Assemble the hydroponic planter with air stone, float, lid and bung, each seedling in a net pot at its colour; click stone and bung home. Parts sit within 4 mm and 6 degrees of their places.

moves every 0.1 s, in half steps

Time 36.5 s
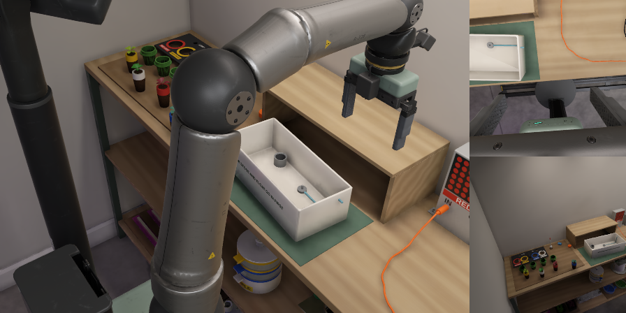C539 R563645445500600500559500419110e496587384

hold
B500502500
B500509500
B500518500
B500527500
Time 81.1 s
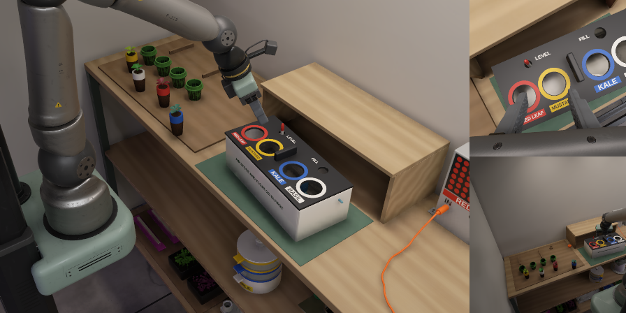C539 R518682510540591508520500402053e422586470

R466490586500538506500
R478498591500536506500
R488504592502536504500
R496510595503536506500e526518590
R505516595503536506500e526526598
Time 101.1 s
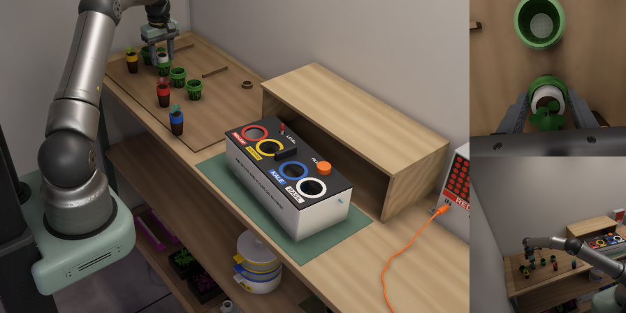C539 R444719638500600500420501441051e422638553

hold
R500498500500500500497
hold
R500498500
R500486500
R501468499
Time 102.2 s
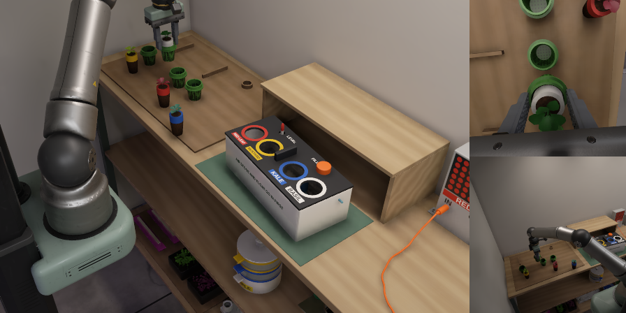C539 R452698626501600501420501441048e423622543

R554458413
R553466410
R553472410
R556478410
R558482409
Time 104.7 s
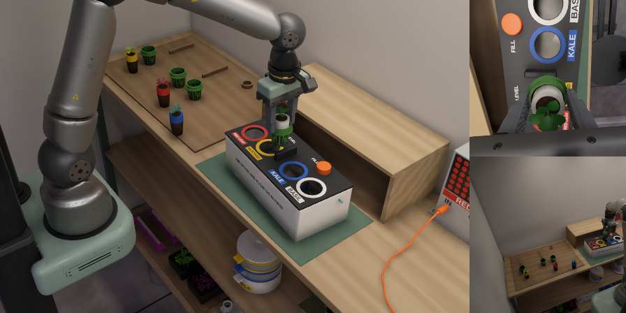C539 R530683497500600501420500441048e444592487

R557504406
R555508409
R552518415
R547526426
R531528452
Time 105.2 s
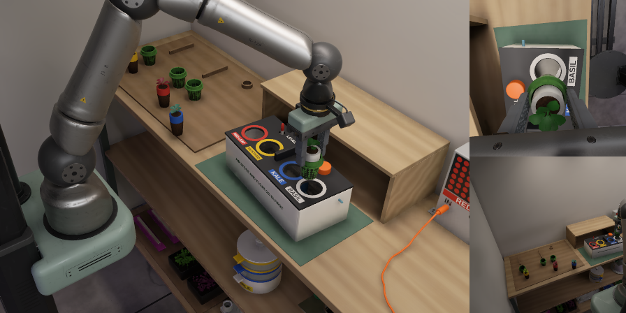C539 R544688474500600500420500441048e458598485

R512526478
R503514494
hold
R500500500
hold
R500502500
R500510500
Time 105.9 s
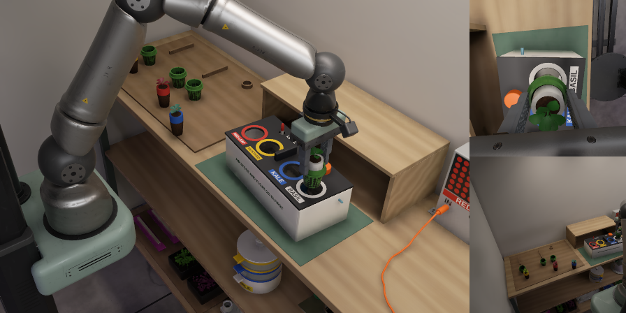C539 R545691472501600500420501441048e461599485

R500520500
R500532500499500501500
R500542500
R499542501
R500536500
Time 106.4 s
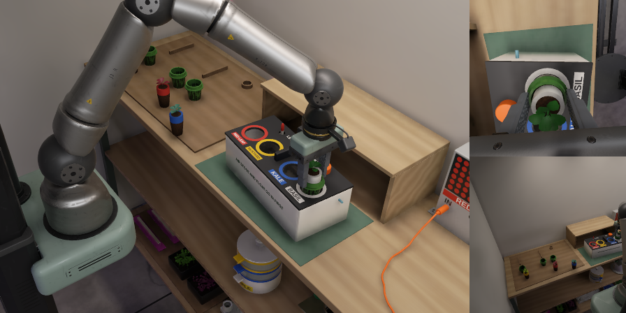C539 R545699472500600500419500441048e464601486

R500528500
R500518500
R500508500
R500502500500500500508
hold
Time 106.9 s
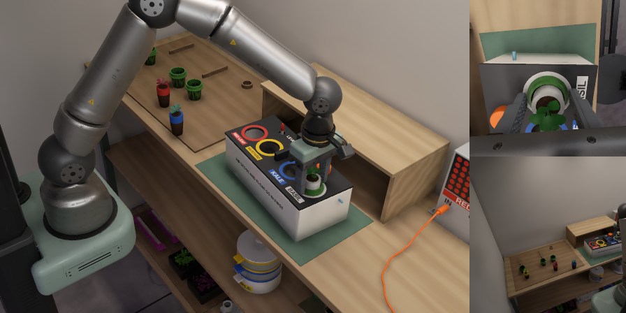C539 R545704472500600500420500441056e466603487

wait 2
R500498500
R500486500
R500470500500500500497
R499450501
R496436504
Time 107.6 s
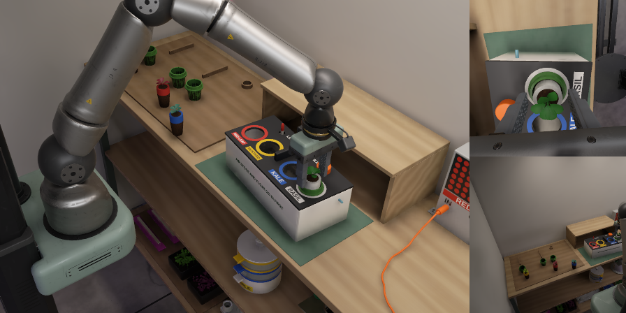C539 R545697472500600500420500441053e464601486

R478440521
R459454541
R440472562
R428488572
R422498578
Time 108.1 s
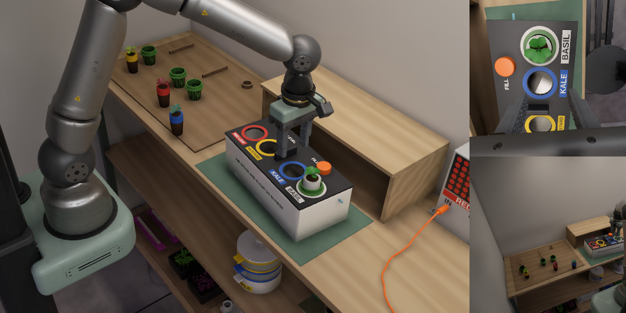C539 R532687485500600500420500441053e448593485

R422504578
R423510576
R425512578
R425512578
R423514576
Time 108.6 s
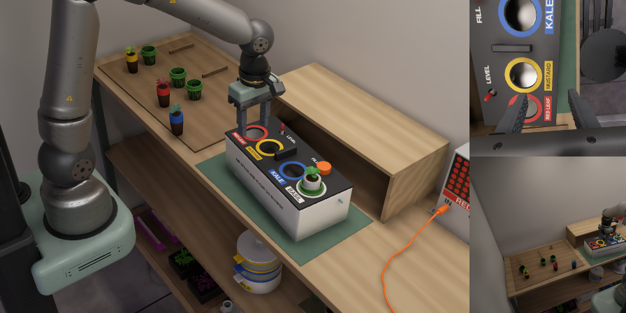C539 R513689505500600500419500441053e434589483

R423514576
R423514576
R425516578
R425516578
R423516576
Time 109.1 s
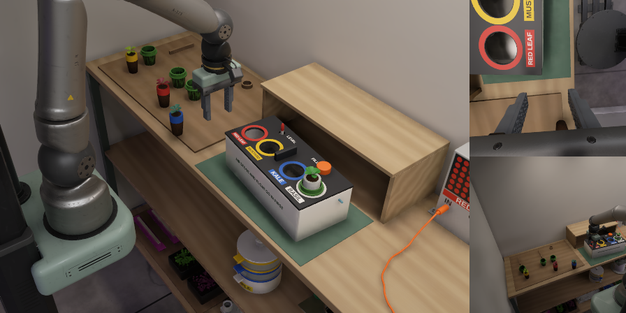C539 R490693528500600499419500441053e428587483

R423516576
R423518576
R425520575
R430520572
R437520565
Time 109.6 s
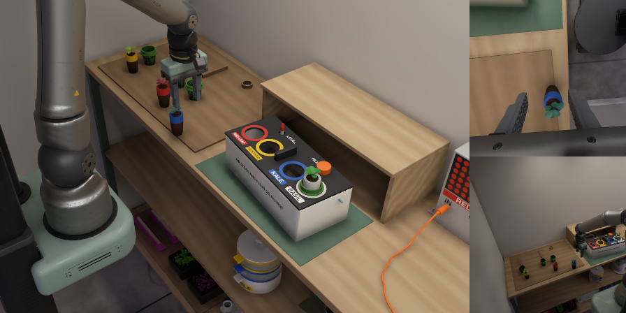C539 R471698547500600499419500441053e425588489

R455518545
R474514525
R490508510
R497504503501500499500
hold
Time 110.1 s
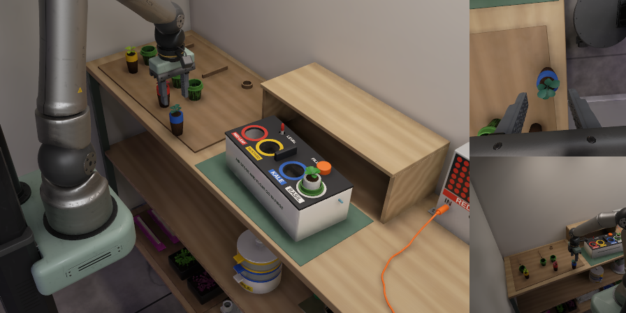C539 R462702556500600500419500441053e425589493

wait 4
R503498500
hold
R500500500
hold
hold
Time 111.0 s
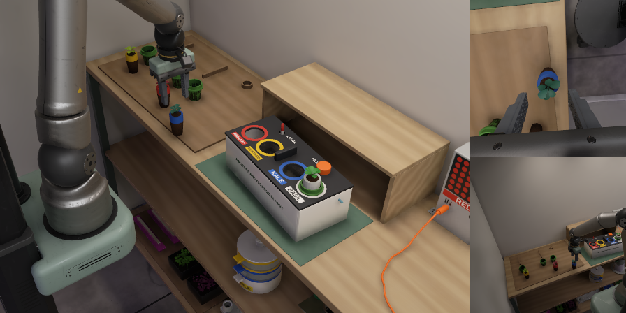C539 R462702556501600500419500441053e425589493

R500508500
R499520501500500500497
R499536501e501508525
R499548499500498503497e504512534
R497550500
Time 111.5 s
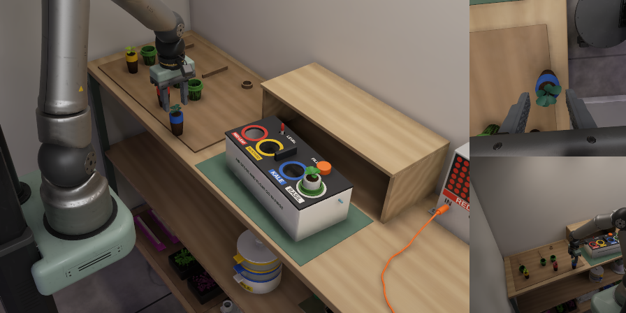C539 R462709556500600500420500440047e425591498

R500544500500500500497
R500532500
R500520500
hold
R500502500
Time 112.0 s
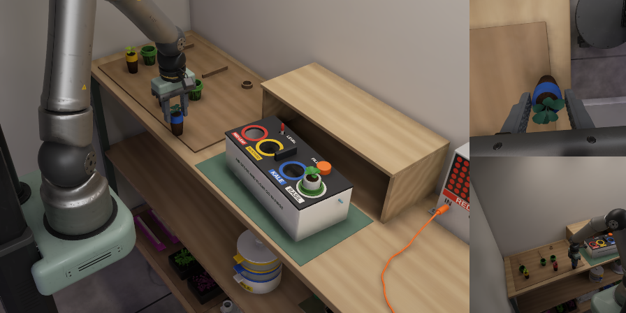C539 R462717556500600500420500440044e427593503

R500500500500500500497
hold
R500500500500500500497
hold
R500500500500500500497
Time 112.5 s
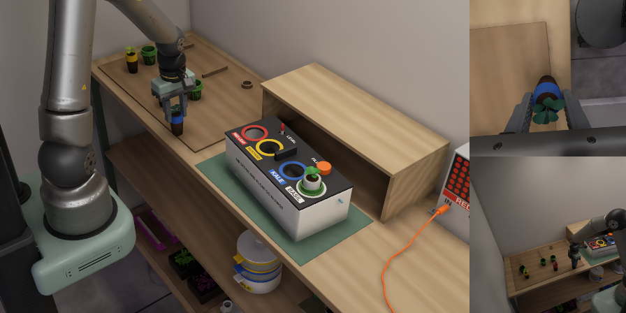C539 R462717556500600500420500440038e427593503

hold
R500500500500500500497
hold
R500498500
R500488500500500500497
R502476504
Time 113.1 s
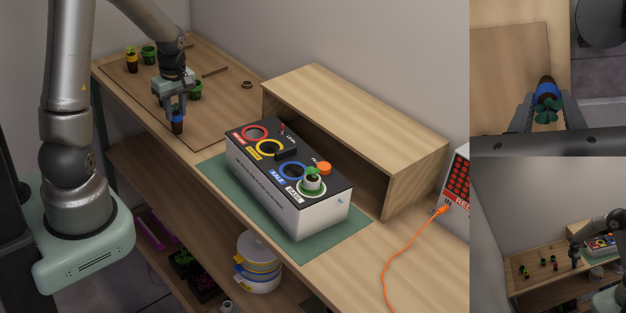C539 R462716556500600500420500440033e427593503

R505460521
R509450541
R512452563501500499497
R516460580
R519468588
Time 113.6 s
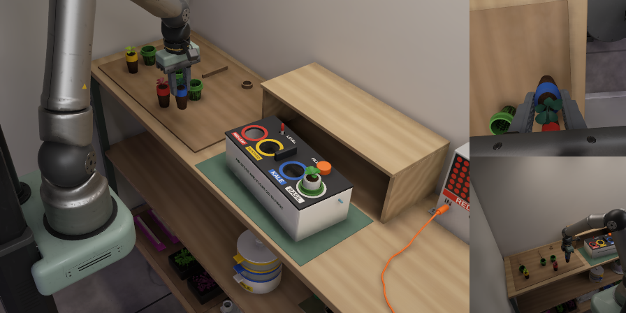C539 R465703572500600500420500440032e427594505

R520474593
R519480594500500500500
R519486594
R519494586
R517500573
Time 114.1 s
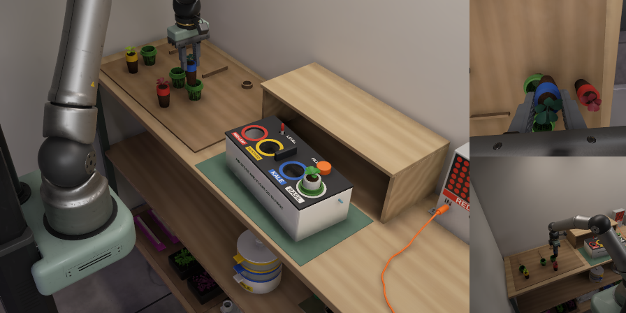C539 R471699596500600500420500440032e431604522

R510508551
R505514527
hold
R501502501
R500500500
hold
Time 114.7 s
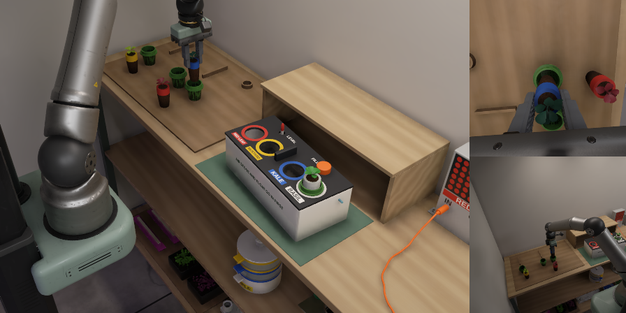C539 R472701602500600500420500440032e432608528

R500502500
R500510500
R499520501
R499534501
R499546501
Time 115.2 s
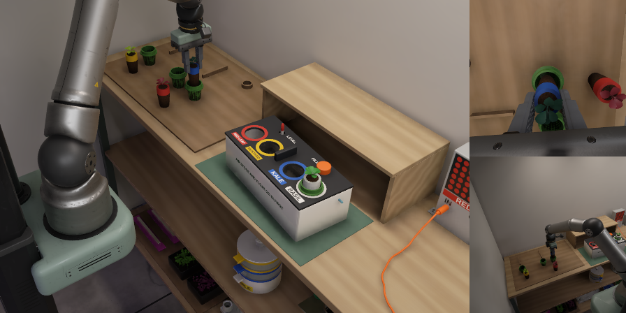C539 R472707602500600500420500440032e433610529

R500548500
R500544500
R500532500
R500520500
hold
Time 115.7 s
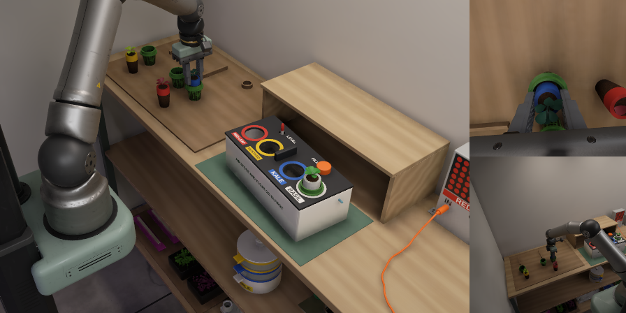C539 R472716602500600500420500440032e434613532

R500502500500500500526
hold
hold
hold
R500502500
R500506500
